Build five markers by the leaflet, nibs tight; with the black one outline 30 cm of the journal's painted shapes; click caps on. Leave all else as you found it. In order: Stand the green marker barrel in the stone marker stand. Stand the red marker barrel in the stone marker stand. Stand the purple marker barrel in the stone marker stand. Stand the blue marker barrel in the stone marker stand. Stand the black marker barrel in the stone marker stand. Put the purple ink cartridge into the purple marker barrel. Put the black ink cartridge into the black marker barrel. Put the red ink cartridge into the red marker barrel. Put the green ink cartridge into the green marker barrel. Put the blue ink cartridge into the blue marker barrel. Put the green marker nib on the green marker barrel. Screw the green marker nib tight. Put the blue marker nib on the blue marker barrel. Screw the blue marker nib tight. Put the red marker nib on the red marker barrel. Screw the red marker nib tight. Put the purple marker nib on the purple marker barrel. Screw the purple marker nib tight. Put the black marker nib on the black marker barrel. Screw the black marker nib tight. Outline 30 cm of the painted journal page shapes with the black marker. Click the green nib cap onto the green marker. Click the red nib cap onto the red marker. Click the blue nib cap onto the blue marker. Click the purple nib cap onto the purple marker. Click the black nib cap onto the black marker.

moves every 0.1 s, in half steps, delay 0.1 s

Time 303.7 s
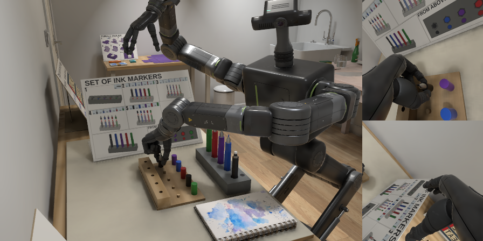C520 R465541547500600500419500441096t515488623i521606624m504606625r487607622l472604602e491547617 L481623486500600500570500428004t515468624i517441625m507456568r491460560l479461554e565570431

hold
Lm500500497
L504490502
L504478502m500499498r500499499l500499499
L508462498502496501500e506474497
L519452490502486501500
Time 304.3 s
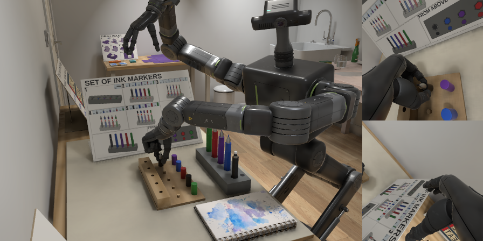C520 R465541547500600500419500441096t515488623i521606624m504606625r487607622l472604602e491547617 L481621486500600500570500428004t515468624i517441625m507456563r490459557l478459552e565569431

L534446480500476500500
L551446473500470500500
L561446467500466500500
L567448466501462498500
L569450465501462498500e569440474
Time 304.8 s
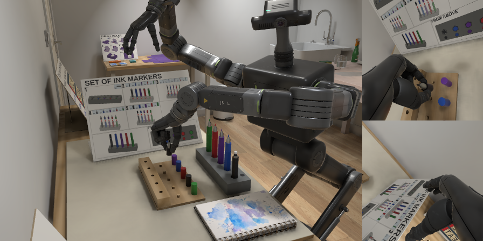C520 R465541547500600500419500441096t515488623i521606624m504606625r487607622l472604602e491547617 L490609481499600500583501444004t515468624i517441625m507455563r490458556l478459551e576557424

L572452464501462498500
L573456463500462500500
L573458463501462498500t503485495r500499499
L574460461501462498500
L574462461499462497500e574466490
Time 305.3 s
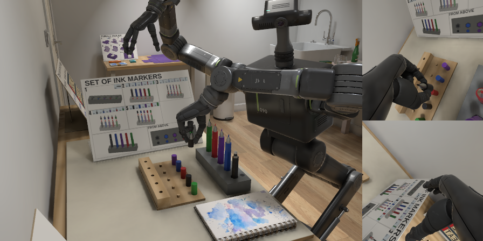C520 R465541547500600500419500441096t515488623i521606624m504606625r487607622l472604602e491547617 L507597472499600501597501475004t515468624i517441625m507455563r490458556l478459551e595544418

L576464462498462499500e576468494
L577466460498462499500e575476496
L577474460501462498500e576486494
L577482460501462498500
L567496466501466498500
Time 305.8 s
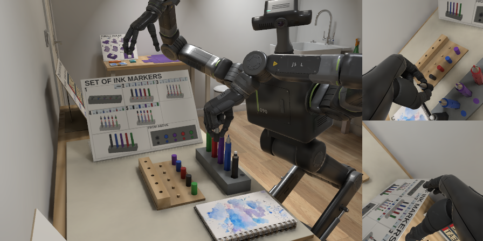C520 R465541547500600500419500441096t515488623i521606624m504606625r487607622l472604602e491547617 L526589462499600500600501508004t516468624i517441625m507455563r490457556l478459551e615538416

L551510473499472497500
L533522482499480497500
L516524491
L508520498500496500500
hold
